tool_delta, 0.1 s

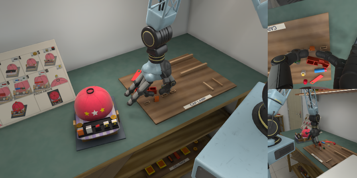R 60 604 678, 0 100 0, -97 0 -25, 20, tips 0 -23 158, 30 125 157, 0 20 160, -30 123 159. Camera 656, -4 64 77, 100 6 0

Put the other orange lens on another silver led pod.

R500500510500500500499t500500500i500499500m500500500r500502498
